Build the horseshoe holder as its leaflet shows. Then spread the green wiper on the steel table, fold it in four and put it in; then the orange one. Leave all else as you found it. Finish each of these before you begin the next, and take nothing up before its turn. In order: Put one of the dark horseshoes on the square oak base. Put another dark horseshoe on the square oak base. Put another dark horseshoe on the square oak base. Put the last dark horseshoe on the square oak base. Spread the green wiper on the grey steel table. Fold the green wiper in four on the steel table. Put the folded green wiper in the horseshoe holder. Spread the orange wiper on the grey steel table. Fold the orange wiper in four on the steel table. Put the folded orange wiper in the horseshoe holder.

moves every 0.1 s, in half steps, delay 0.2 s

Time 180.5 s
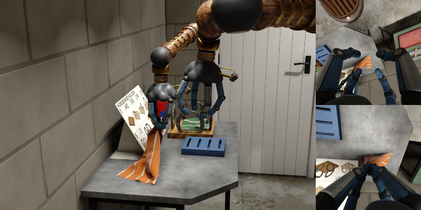C515 R501625624499600496421497439002t500494682i509504683m501516678r488501681e563527707 L533593562488599506517508402069t500545679i545500679m500456679r455500678e543506455

R516528552466500501500
R514526546471500501500t500511495i485496492m499492496r513499493e567554549
R512520534477500501500
R506510519485500501500
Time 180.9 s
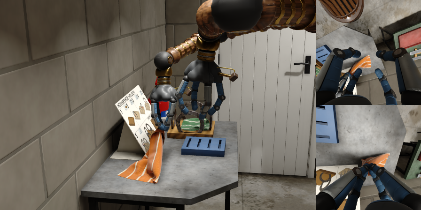C515 R504631633499596473421483441002t500494682i509504683m501516678r488501681e579539722 L533593562487599506517508402069t500545679i545500679m500456679r455500678e543506455

R504504507i485496493
R503500501
hold
hold
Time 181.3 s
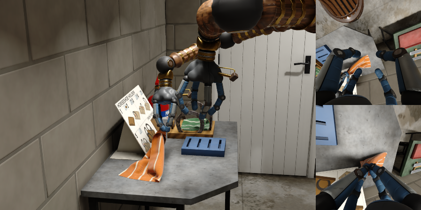C515 R506634638499593462421476443003t500494682i510504683m501516679r488501681e587545727 L533593562487599506517508402069t500545679i545500679m500456679r455500678e543506455

hold
hold
hold
R505480490505492502500 L506502492503504501500
R507458477510484505500 L507506483503506501500
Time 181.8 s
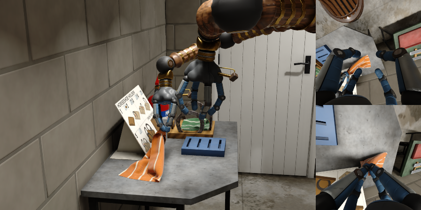C515 R506634638499593462421476443003t500494682i509504683m501516679r488501681e587545727 L533593562487599506517508402069t500545679i545500679m500456679r455500678e543506455

R509438463515476507500e455442479 L509508478502508499500
R510426456517468507500 L510508480502508499500
R510420454519466506500 L509510476503508501500
R509422453520466508500t500512494i484496492m499491495r514499492 L510514473501510502500
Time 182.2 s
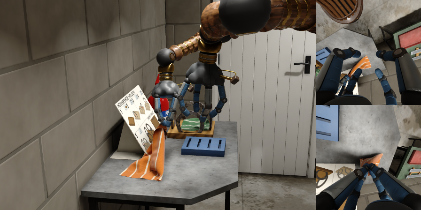C515 R507624633499596470431478431003t500494682i509504683m501516679r488501681e582537726 L534594559488599508512510401069t500545679i545500679m500456679r455500678e547507451

R510430448520466508500t500513493i481496490m499489494r516499491e446434453 L511514471503512501500
R510440442517466507500t500512494i483496492m499491495r514500492e445438445 L512514468502512499500
R509450434516464503500t500511495i485496493m499492496r513500493 L512512468502512499500
R507460428513464502500 L510512473503512501500e531500474
